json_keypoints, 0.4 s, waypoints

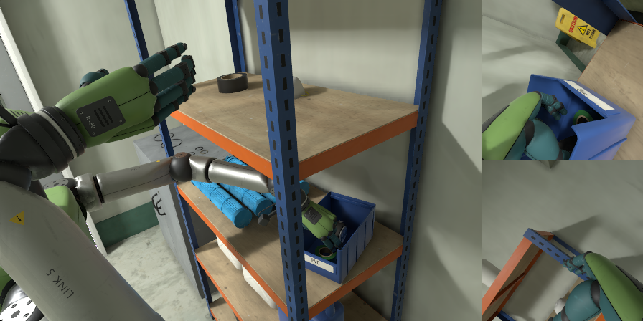R 322 -218 660, 43 89 14, 88 -45 12, 96, tips 15 -12 123, 21 106 124, 4 106 125, -13 107 122, -28 104 102. L 706 -73 71, 45 21 -87, -20 97 13, 60, tips 15 -7 125, 24 -82 126, 7 -81 125, -10 -41 57, -22 -42 51. Camera 286 -677 717, 28 85 -44, 91 -38 -14
{"right": {"points": [269.6, -324.9, 643.0, 270.3, -192.0, 653.6, 373.0, -244.4, 667.2], "thumb": [14.9, -12.0, 123.1], "index": [21.1, 105.6, 124.2], "middle": [3.9, 106.3, 125.3], "ring": [-12.6, 106.7, 121.6], "little": [-28.2, 104.3, 102.2]}, "left": {"points": [651.9, -98.5, 175.6, 697.9, -34.2, 76.8, 713.8, -112.0, 66.1], "thumb": [14.9, -6.7, 124.6], "index": [24.1, -82.3, 125.6], "middle": [6.5, -81.4, 125.2], "ring": [-10.1, -41.4, 56.5], "little": [-22.0, -41.5, 51.2]}}

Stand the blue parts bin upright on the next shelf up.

{"right": {"points": [269.5, -324.8, 643.0, 270.4, -191.9, 653.6, 373.0, -244.3, 667.2]}, "left": {"points": [622.5, -70.1, 242.2, 713.4, -27.1, 160.8, 704.6, -123.0, 157.4], "thumb": [14.9, -0.7, 124.6], "index": [24.1, -92.4, 125.6], "middle": [6.5, -92.3, 125.2], "ring": [-10.0, -40.5, 64.9], "little": [-21.6, -39.3, 57.2]}}
